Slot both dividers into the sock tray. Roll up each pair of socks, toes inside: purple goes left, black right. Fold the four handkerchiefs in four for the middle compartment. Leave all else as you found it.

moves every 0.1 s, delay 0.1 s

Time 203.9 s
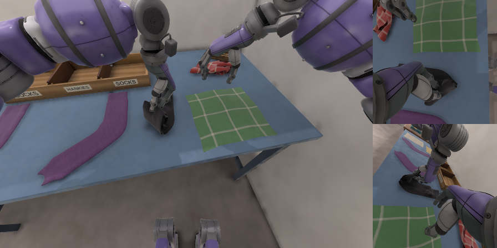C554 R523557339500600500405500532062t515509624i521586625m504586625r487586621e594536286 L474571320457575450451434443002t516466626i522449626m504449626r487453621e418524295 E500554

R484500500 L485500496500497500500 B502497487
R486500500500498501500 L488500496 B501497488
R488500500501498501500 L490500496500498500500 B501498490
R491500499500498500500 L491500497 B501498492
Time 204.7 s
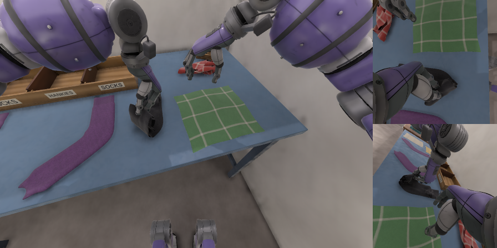C554 R512556339500600500404500527062t515509624i521586625m504586625r487586621e587536290 L465571317459575447455433441002t516466626i522449626m504449626r487453621e409524291 E500554

hold
L500500500
hold
hold
L500500500497500502500
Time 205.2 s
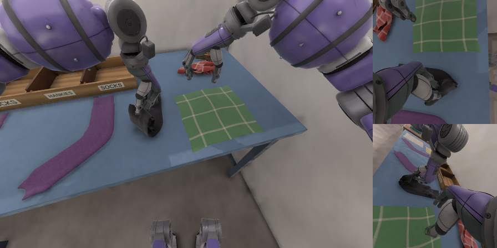C554 R512557339500600500404500527062t515509624i521586625m504586625r487586621e587536290 L465571317459575447455433441002t516466626i522449626m504449626r487453621e409524291 E500554

L500501499494500504500
L500502499492500506500e515494509
L500502499490500508500e518489510
L500502499489500509500e520488510
